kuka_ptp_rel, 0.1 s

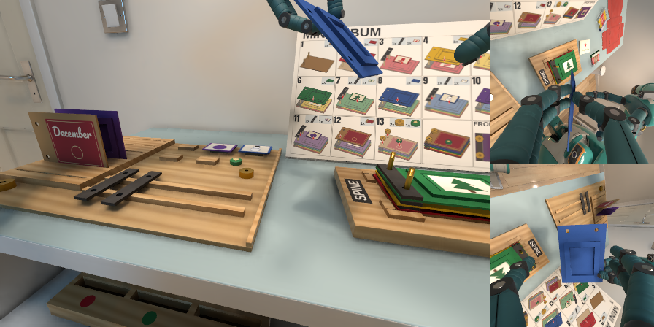R joints 96 54 -50 107 106 -67 -13, 458 33 1091, 3 69 -73, 4 73 69, 114, tips 0 -66 145, 12 65 147, -12 65 147. L joints 96 69 -57 86 131 -76 124, 530 121 1096, -5 -72 -69, -8 -69 72, 0, tips 0 6 144, 12 -7 147, -12 -8 146. Torso joints 442. Base. Head 30 21. Camera 185 46 1020, 81 47 -36, 50 -87 0

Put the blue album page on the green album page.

R: PTP_REL {A1 -0.07, A2 -0.03, A3 0.01, A4 -0.04, A5 -0.02, A6 0.14, A7 -0.03}
R: GRIP(114.8)
L: PTP_REL {A1 -0.19, A2 -0.26, A3 0.03, A4 0.41, A5 -0.07, A6 1.08, A7 0.96}
